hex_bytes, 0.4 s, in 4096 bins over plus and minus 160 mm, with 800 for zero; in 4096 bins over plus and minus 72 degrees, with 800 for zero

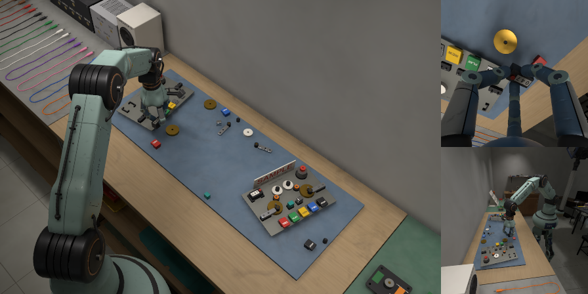R -189 1144 1070, 7 100 -3, -58 2 -81, 20, tips 0 -15 146, 16 10 146, -16 9 146. Base. Camera 2085, 1 77 64, 100 -2 0

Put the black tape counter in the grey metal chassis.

800800800800800800F7080080080080080080080E801800D447FF800
